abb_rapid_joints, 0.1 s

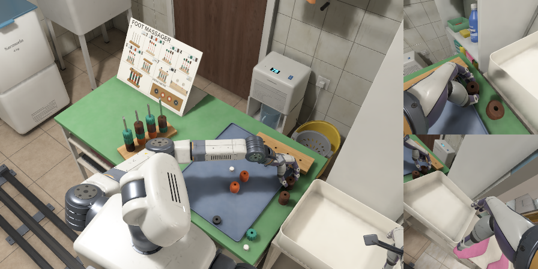R joints -33 69 76 117 86 -97 7, 354 -518 272, 0 0 -100, 100 0 0, 96, tips 15 -12 123, 21 106 124, 4 106 125, -13 107 122, -28 104 102. L joints 68 0 -76 63 60 -45 49, 617 -205 43, -19 -46 -87, -92 38 0, 31, tips 15 -21 125, 24 -67 126, 7 -68 125, -10 -40 66, -21 -39 60. Torso joints 672. Base. Camera -203 -269 1186, 57 31 -76, 48 -88 0
T_ROB_R: MoveAbsJ [-32.8,69.4,75.6,116.6,85.8,-97.2,6.7], vmax, fine, tool0;
T_ROB_R: g_MoveTo 96.0;
T_ROB_R: Set_thumb [14.9,-12.0,123.1];
T_ROB_R: Set_index [21.1,105.6,124.2];
T_ROB_R: Set_middle [3.9,106.3,125.3];
T_ROB_R: Set_ring [-12.6,106.7,121.6];
T_ROB_R: Set_little [-28.1,104.4,102.2];
T_ROB_L: MoveAbsJ [67.6,-0.1,-76.3,62.7,60.1,-45.2,49.0], vmax, fine, tool0;
T_ROB_L: g_MoveTo 31.3;
T_ROB_L: Set_thumb [14.7,-21.0,124.5];
T_ROB_L: Set_index [23.8,-66.8,125.6];
T_ROB_L: Set_middle [6.7,-67.8,125.2];
T_ROB_L: Set_ring [-9.9,-39.9,66.3];
T_ROB_L: Set_little [-21.1,-38.8,59.7];
Set_torso [672.3];
Set_base [0.0,0.0,0.0];

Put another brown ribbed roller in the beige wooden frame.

T_ROB_L: MoveAbsJ [67.7,-0.1,-76.3,62.8,60.1,-45.3,49.0], vmax, fine, tool0;
T_ROB_L: g_MoveTo 14.4;
T_ROB_L: Set_thumb [16.2,-37.2,121.0];
T_ROB_L: Set_index [22.8,-60.8,123.7];
T_ROB_L: Set_middle [5.6,-62.8,123.3];
T_ROB_L: Set_ring [-9.9,-40.4,63.8];
T_ROB_L: Set_little [-20.6,-38.8,56.6];
Set_base [0.0,0.1,0.0];
